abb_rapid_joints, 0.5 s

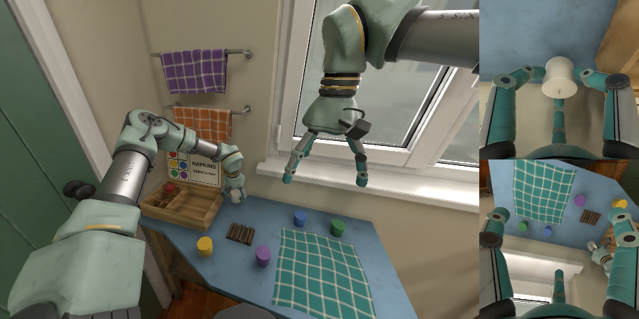R joints 128 -3 -94 64 -97 126 116, 446 81 368, 0 0 -100, 0 100 0, 142, tips 0 -82 147, 71 41 147, -71 41 147. L joints -60 134 35 92 -100 57 164, 575 393 56, 26 9 -96, -74 66 -14, 45, tips 0 31 146, 26 -15 145, -26 -15 145. Torso joints 266. Base. Head 34 28. Camera 102 54 550, 73 49 -47, 56 -83 0
T_ROB_R: MoveAbsJ [128.4,-3.2,-93.7,64.3,-97.1,126.0,115.7], vmax, fine, tool0;
T_ROB_R: g_MoveTo 142.1;
T_ROB_R: Set_thumb [0.0,-81.8,146.7];
T_ROB_R: Set_index [70.7,40.8,146.7];
T_ROB_R: Set_middle [-70.7,40.8,146.7];
T_ROB_L: MoveAbsJ [-60.4,134.1,35.0,92.4,-99.7,57.1,164.0], vmax, fine, tool0;
T_ROB_L: g_MoveTo 44.8;
T_ROB_L: Set_thumb [0.0,31.4,145.6];
T_ROB_L: Set_index [26.1,-15.0,145.5];
T_ROB_L: Set_middle [-25.6,-15.0,145.3];
Set_torso [266.2];
Set_base [0.0,0.0,0.0];
Set_head [34.0,27.8];

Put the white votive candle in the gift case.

T_ROB_R: MoveAbsJ [128.5,-3.3,-93.8,64.1,-97.1,126.0,115.5], vmax, fine, tool0;
T_ROB_L: MoveAbsJ [-46.0,127.5,30.8,102.8,-100.4,64.1,157.6], vmax, fine, tool0;
T_ROB_L: g_MoveTo 30.2;
T_ROB_L: Set_thumb [0.0,23.9,143.3];
T_ROB_L: Set_index [15.0,-8.2,141.4];
T_ROB_L: Set_middle [-15.3,-9.1,141.5];
Set_base [0.1,0.1,0.0];
